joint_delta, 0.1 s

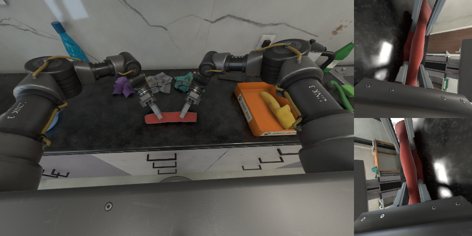R joints 91 16 -113 78 -52 59 86, 461 -47 39, -64 50 -58, 67 0 -74, 26. L joints 86 17 -102 73 -70 55 72, 461 62 38, -65 -50 -58, -67 1 74, 26. Torso joints 687. Base. Head -3 56. Camera 121 -4 521, 56 -3 -83, -5 -100 0

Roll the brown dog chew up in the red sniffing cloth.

R490460457419484617484496 L519444387413515655473496 B500500500
